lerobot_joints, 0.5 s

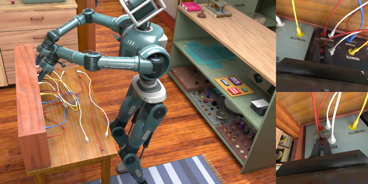R joints 89 58 -100 92 65 -52 45, 598 -335 996, 57 0 -82, 1 100 0, 11. L joints 91 -14 -105 53 -113 67 -104, 599 -124 1009, 57 -1 -82, 1 100 0, 11. Torso joints 456. Base. Camera 618 1392 1979, -32 -75 -58, -94 34 7
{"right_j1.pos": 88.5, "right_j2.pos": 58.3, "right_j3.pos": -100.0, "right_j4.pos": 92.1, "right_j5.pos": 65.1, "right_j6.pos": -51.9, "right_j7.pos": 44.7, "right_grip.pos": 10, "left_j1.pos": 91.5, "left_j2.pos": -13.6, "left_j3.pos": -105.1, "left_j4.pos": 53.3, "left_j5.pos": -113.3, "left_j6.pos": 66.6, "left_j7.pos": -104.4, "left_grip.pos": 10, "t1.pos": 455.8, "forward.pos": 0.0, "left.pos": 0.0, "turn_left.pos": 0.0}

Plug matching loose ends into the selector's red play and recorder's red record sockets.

{"right_j1.pos": 88.6, "right_j2.pos": 59.4, "right_j3.pos": -99.5, "right_j4.pos": 93.8, "right_j5.pos": 64.4, "right_j6.pos": -52.3, "right_j7.pos": 45.4, "right_grip.pos": 19, "left_j1.pos": 92.0, "left_j2.pos": -12.8, "left_j3.pos": -105.1, "left_j4.pos": 55.6, "left_j5.pos": -114.0, "left_j6.pos": 66.7, "left_j7.pos": -102.7, "left_grip.pos": 19, "t1.pos": 455.9, "forward.pos": 1.5, "left.pos": -0.1, "turn_left.pos": 0.1}
